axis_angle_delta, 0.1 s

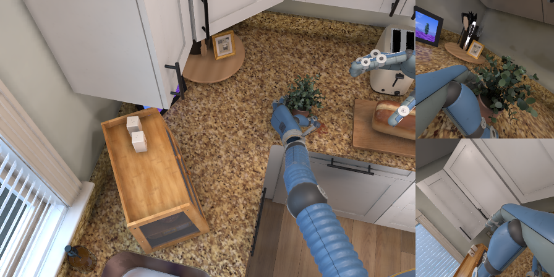R 591 -103 612, 9 96 -25, 99 -5 15, 154, tips 26 -17 196, 37 167 199, 7 168 200, -22 168 194. L 919 -176 44, 28 -79 -55, -94 -33 0, 114, tips 26 -5 198, 42 -144 200, 12 -145 200, -18 -65 106. Camera 195 585 1542, 46 -20 -87, -47 -88 -5

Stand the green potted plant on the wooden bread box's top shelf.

right position: 0.0 0.0 0.0; rotation: -0.30 -0.94 -0.18 0.1
left position: 0.2 -0.1 -0.1; rotation: 0.24 -0.47 0.85 0.7; gripper: 11.4; thumb: 0.0 0.0 0.0; index: 0.0 0.0 0.0; middle: 0.0 0.0 0.0; ring: 0.0 0.0 0.0
